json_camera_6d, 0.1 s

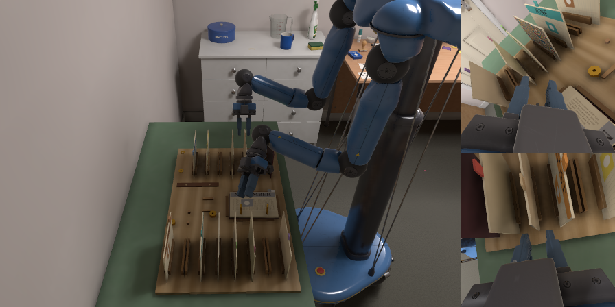R 55 -87 1521, 0 99 11, -100 0 -2, 26. L 48 132 1206, -29 88 -37, -59 14 79, 30. Base. Camera 973, 0 -79 -62
{"right": {"position": [0.055, -0.087, 1.521], "rotation": [0.019, 0.110, -0.994, -1.000, -0.002, -0.020], "gripper": 0.026}, "left": {"position": [0.048, 0.132, 1.206], "rotation": [-0.751, -0.447, -0.485, -0.595, 0.140, 0.792], "gripper": 0.030}, "base": [0.000, 0.000, 0.000]}

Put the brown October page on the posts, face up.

{"right": {"position": [0.055, -0.087, 1.521], "rotation": [0.019, 0.110, -0.994, -1.000, -0.002, -0.020], "gripper": 0.026}, "left": {"position": [-0.017, 0.141, 1.195], "rotation": [-0.594, -0.361, -0.719, -0.784, 0.057, 0.618], "gripper": 0.030}, "base": [0.000, 0.000, 0.000]}
